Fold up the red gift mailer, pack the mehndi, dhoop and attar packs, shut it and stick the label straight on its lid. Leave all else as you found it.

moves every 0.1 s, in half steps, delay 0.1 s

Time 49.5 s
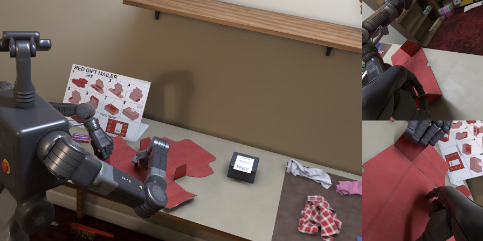C528 R490771630512599509438500578077t515485622i514608622m506544574r490540566l479539559e500727532 L443763634514599499431510571000t518466606i521451605m506456571r490460563l479461557e346722660

Rt500506502i504485505 L513494509t501488494i501508496m500500497r500500497
R501540494t500507502i504484505 L520490516t501487494m500500497l500500498
Ri505484505 L525486522m500500497r500500497l500500498
Rt500508503 L531486528m500500497l500500498
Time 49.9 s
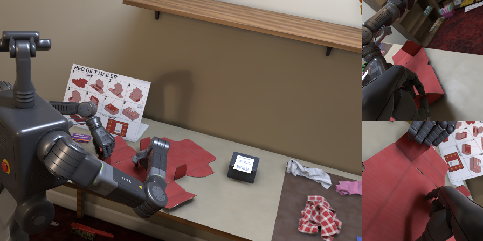C528 R489770630512599510438500578076t515484622i514607623m506544574r490540566l479539559e500727532 L446760635513599499431510571000t519465607i520452606m506455569r490460560l479461554e349722660

Rt500509503 L536490532m500500497r500499497l500499498
Rt500510503 L541494536
Rt500511503 L542500537m500500497l500499499
L543508539m500500497r499499499l500499499
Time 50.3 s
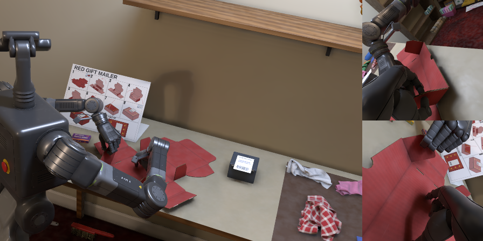C528 R489770630512599510438500579076t515485622i514607623m506544574r490540566l479539559e500727532 L454758642513599499431510571000t520466607i520452606m506454566r490459557l478459552e356722661

Rt500511503 L542516537
Rt500512503 L539524532
Rt500512504i505484505 L533528531m500501499r500499499l500499499
Rt500513504 L527532528
